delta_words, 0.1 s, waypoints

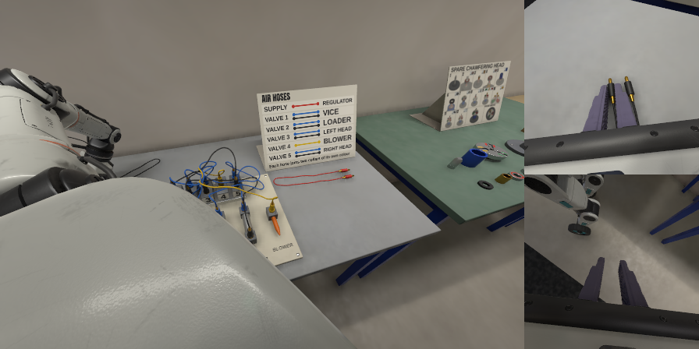R 468 316 -266, -24 94 24, 71 0 71, 27. L -624 494 358, -43 71 -56, -80 0 60, 13. Base. Head 45 45. Camera 511, 0 71 71, 100 0 0

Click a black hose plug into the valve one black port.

R left 1 up 1 away 1 ccw 1 L left 1 down 2 tipaway 0 close 12 B500500500 E498499
